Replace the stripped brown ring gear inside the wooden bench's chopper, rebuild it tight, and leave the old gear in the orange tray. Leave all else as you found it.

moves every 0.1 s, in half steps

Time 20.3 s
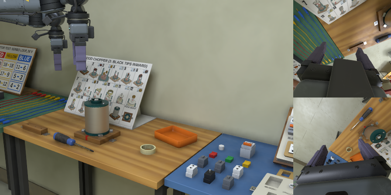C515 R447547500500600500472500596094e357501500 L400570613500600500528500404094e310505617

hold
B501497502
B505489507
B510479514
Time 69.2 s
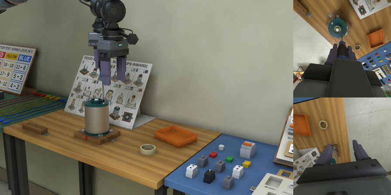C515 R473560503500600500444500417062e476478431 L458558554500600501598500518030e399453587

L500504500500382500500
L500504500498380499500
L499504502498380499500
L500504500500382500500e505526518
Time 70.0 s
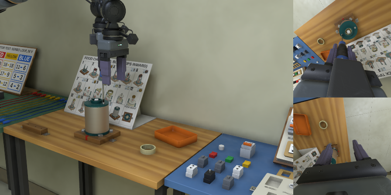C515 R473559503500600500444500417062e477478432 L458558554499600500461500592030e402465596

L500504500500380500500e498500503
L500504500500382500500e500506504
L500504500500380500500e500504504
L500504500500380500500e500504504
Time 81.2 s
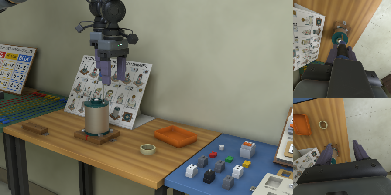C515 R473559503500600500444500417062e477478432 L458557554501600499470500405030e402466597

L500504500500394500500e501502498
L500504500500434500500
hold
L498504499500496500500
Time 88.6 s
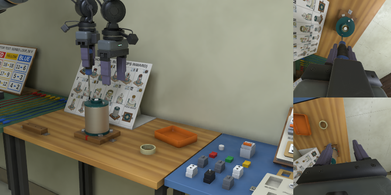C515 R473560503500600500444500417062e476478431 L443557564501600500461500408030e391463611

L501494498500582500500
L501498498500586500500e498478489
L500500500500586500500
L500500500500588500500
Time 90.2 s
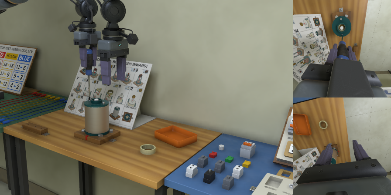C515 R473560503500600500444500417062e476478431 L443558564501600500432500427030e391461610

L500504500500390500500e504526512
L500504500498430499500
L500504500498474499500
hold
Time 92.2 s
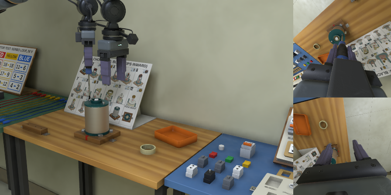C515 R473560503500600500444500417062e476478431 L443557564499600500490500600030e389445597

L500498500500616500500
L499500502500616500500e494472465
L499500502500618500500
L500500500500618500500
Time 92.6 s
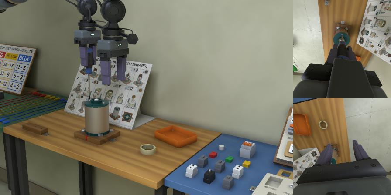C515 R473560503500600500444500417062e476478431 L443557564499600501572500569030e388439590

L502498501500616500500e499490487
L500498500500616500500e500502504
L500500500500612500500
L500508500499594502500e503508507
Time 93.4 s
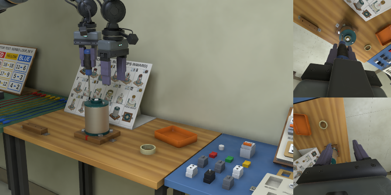C515 R473560503500600500444500417062e477478432 L443558564500600501600500493030e389442594

L500504500500382500500
L500504500498380499500
L500504500498380499500
L500504500500380500500e503528525
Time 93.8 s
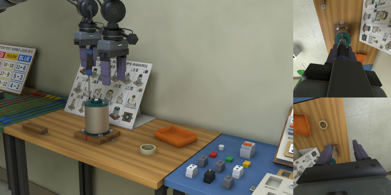C515 R473560503500600500444500417062e477478432 L443558564499600501568500573030e391449601

L500504500500382500500
L498504499500382500500
L498504499500380500500
L500504500500380500500e504532524
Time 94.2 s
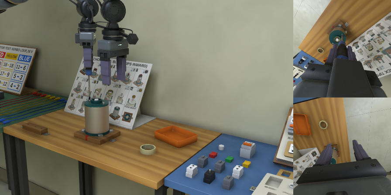C515 R473559503500600500444500417062e476478431 L443558564499600500485500599030e391456606

L500504500500380500500
L500504500500380500500e501524517
L500504500498380499500e499516513
L500504500500382500500
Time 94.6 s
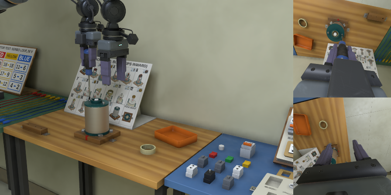C515 R473560503500600500444500417062e476478431 L443558564499600499413500550030e391460610

L501504498500382500500
L500504500500380500500e502528515
L500504500498380499500e498506506
L500504500498382499500e498502503
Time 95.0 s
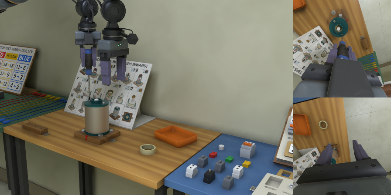C515 R473560503500600500444500417062e477478432 L443558564500600499407500463030e392464612

L501504498500382500500e500502500
L501504498500380500500e501500498
L500504500500390500500
L500504500500430500500
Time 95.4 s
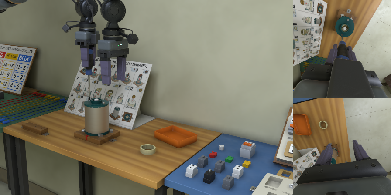C515 R473559503500600500444500417062e476478431 L443558564501600500468500405030e392465612

hold
hold
hold
L499496497501522498500
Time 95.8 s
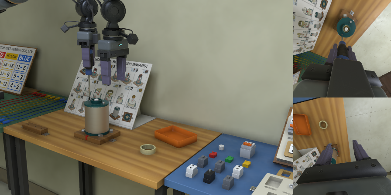C515 R473560503500600500444500417062e476478431 L443558564500600500478500403030e392466612

L499490497501548498500
L500490500500578500500e494474491
L502496501500604500500e493468488
L500498500500616500500
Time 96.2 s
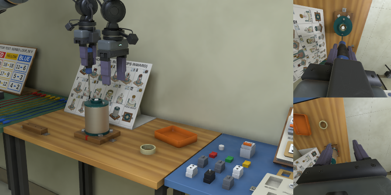C515 R473559503500600500444500417062e476478431 L443557564501600500428500430030e391461611

L500500500500616500500
L500500500500616500500e496472483
L500498500500616500500
L500498500500616500500
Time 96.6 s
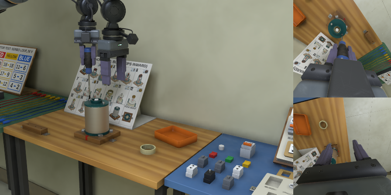C515 R473560503500600500444500417062e476478431 L443556564500600499401500513030e390455607

L500500500500616500500e496470476
L500500500500616500500
L498500499500618500500
L500500500500618500500e496470473
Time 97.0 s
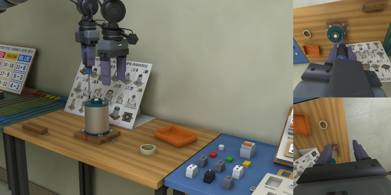C515 R473560503500600500444500417062e476478431 L443557564499600500448500586030e390449602

L500498500500616500500
L500498500498616499500
L500500500498616499500e494472468
L501500503500616500500
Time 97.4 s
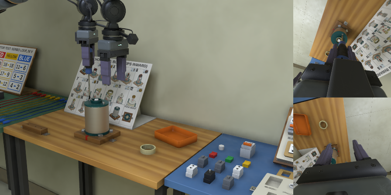C515 R473560503500600500444500417062e476478431 L443557564499600500534500594030e389443595

L502498501500616500500
L500500500500616500500
L499500502500618500500
L500498500500618500500e497490486
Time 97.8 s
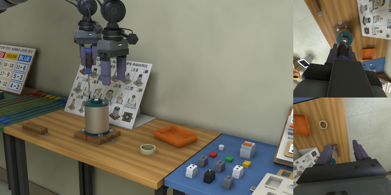C515 R473560503500600500444500417062e476478431 L443557564500600501595500531030e388438588

L501500498500612500500e500502507
L500508500500592500500e505516522
L500512500500560500500e508526531
L502508501500488500500e507528533
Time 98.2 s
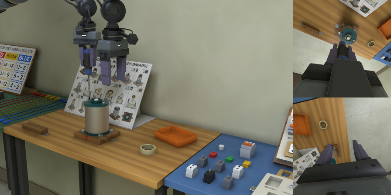C515 R473560503500600500444500417062e477478432 L443558564500600501595500468030e389441592

L500504500500418500500e507528533
L500504500500386500500
L500504500498382499500
L500504500498382499500
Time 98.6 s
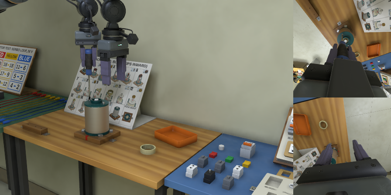C515 R473560503500600500444500417062e477478432 L443558564499600501593500536030e390447599

L500504500500380500500e504528527
L500504500500380500500
L498504499500382500500
L498504499500382500500e503530525
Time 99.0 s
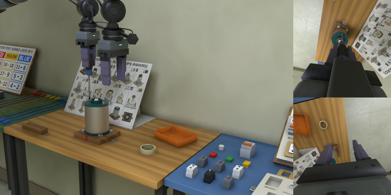C515 R473560503500600500444500417062e477478432 L443558564499600501540500592030e391453604

L500504500500380500500
L500504500500380500500
L500504500500382500500e502528520
L500504500498380499500e499516513
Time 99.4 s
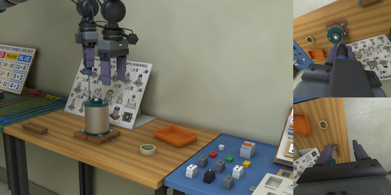C515 R473560503500600500444500417062e477478432 L443558564499600500444499583030e392460609

L498504499500380500500
L499504497500382500500
L500504500500382500500e502528515
L500504500498380499500e498508506
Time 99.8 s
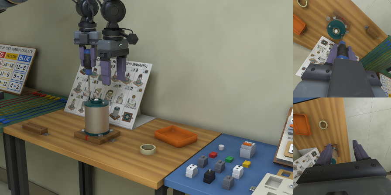C515 R473560503500600500444500417062e477478432 L443558564500600499400500508030e392464612

L500504500498380499500e498502503
L501504498500382500500e502504501
L501504498500382500500e501500498
L501504498500382500500e501506503
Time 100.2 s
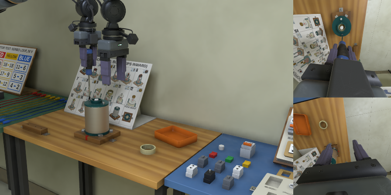C515 R473560503500600500444500417062e477478432 L443558564500600500432500427030e392464612

L500504500500388500500e500498500
L500504500498430499500
hold
L499504497501496498500
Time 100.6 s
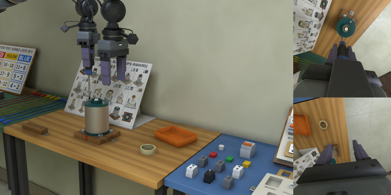C515 R473560503500600500444500417062e477478432 L443558564501600499478500403030e392464612

hold
L501504498500498500500
hold
hold
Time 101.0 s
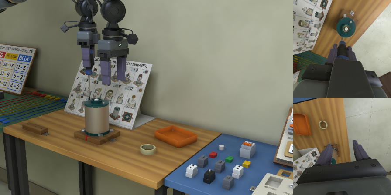C515 R473560503500600500444500417062e477478432 L443558564500600500478500402030e392464612

L500496500498522499500
L500490500498550499500e493482496
L499490497501580498500e493470488
L501496498501604498500e495470485
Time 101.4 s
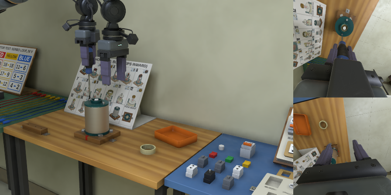C515 R473560503500600500444500417062e477478432 L443556564501600499445500417030e391460611

L500498500500616500500
L499500502500618500500
L500500500500616500500e497470479
L500500500500616500500
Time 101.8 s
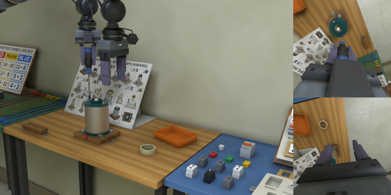C515 R473560503500600500444500417062e477478432 L443557564500600499400500491030e390455607

L500498500500616500500
L500498500500616500500e496470476
L500500500501616498500
L500500500501616498500e495470471
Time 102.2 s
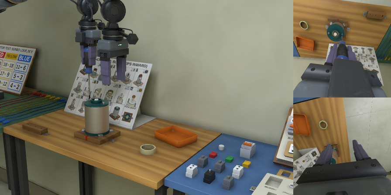C515 R473559503500600500444500417062e477478432 L443556564499600500430500572030e389448602

L499500502500616500500
L499498502500616500500
L500498500500616500500e495472466
L500500500500618500500
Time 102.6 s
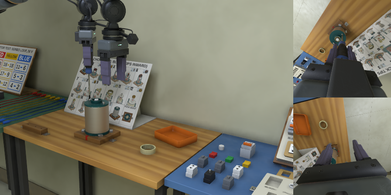C515 R473560503500600500444500417062e476478431 L443556564499600500512500599030e388442595

L500500500500618500500
L500500500500616500500e495476463
L500498500500616500500e497486479
L500498500500616500500e499498497
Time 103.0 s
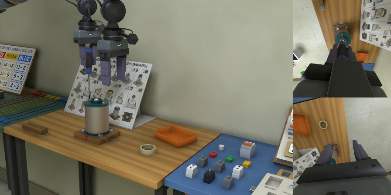C515 R473560503500600500444500417062e476478431 L443556564500600501586500551030e388438588

L502500501500616500500e499498497
L500502500500612500500e501502503
L500506500500592500500e505516522
L500512500499560502500e509528534
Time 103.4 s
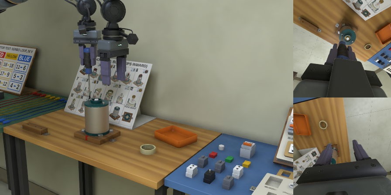C515 R473560503500600500444500417062e476478431 L443557564501600501596500473030e388439590

L502508501500488500500e510530533
L500504500500418500500
L500504500500388500500
L500504500500382500500
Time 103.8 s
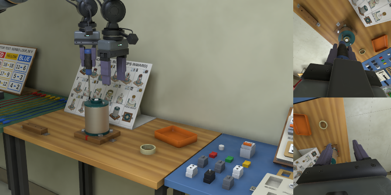C515 R473560503500600500444500417062e476478431 L443558564500600501599500515030e390445597

L500504500500382500500
L499504502498380499500e503528528
L499504502498380499500
L498504499500382500500
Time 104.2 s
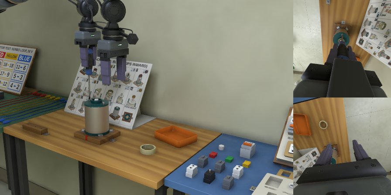C515 R473560503500600500444500417062e477478432 L443558564499600500550500587030e390451603

L499504497500382500500
L500504500500380500500
L500504500500380500500e502528520
L500504500500380500500
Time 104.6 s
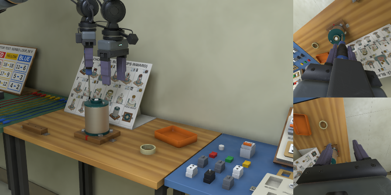C515 R473560503500600500444500417062e476478431 L443558564499600500464500593030e391458608

L500504500500382500500e501518513
L500504500500382500500
L500504500500380500500
L500504500500380500500e502528515
